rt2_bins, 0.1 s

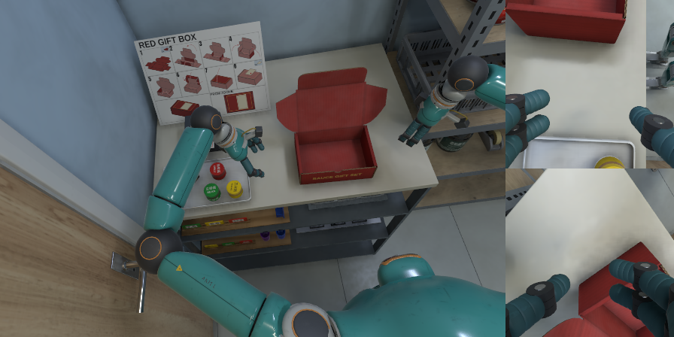R 522 -126 146, 8 18 -98, -78 63 5, 32, tips 0 -25 145, 12 24 147, -12 24 147. L 511 292 120, 1 -42 -91, -100 -1 0, 66, tips 0 42 146, 12 -41 147, -12 -41 146. Base. Camera 42 249 929, 48 7 -87, -8 -99 -12

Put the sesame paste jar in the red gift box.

0 128 128 128 128 128 128 190 128 128 128 128 128 128 128 128 128 121 147 124 150 128 128 121 128 128 128 128 128 128 128 128 128 128 128 128
